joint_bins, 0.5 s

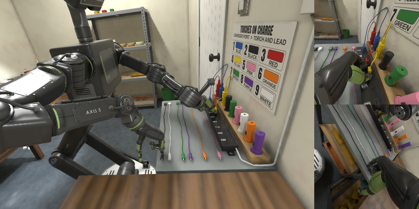R joints 72 89 -100 143 43 -56 40, 295 -293 825, -12 -18 -98, 90 40 -18, 49, tips 15 3 124, 15 90 125, 6 44 75, -10 40 66, -21 39 60. L joints 65 -19 -82 45 12 -108 168, 584 -38 845, 67 8 -74, 10 -99 -1, 6, tips 15 -34 124, 16 -65 127, 7 -45 63, -10 -43 56, -22 -42 51. Torso joints 382. Base. Camera 396 -733 1241, -11 89 -44, 99 7 -11

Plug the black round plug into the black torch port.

120 152 120 130 89 145 131 129 128 128 128 128 128 128 128 128 128 128 128 128 128 128 128 161 154 82 191 204 105 128 30 128 132 129 127 129 128 128 129 134 128 129 133 128 130 133 128 128 128 128
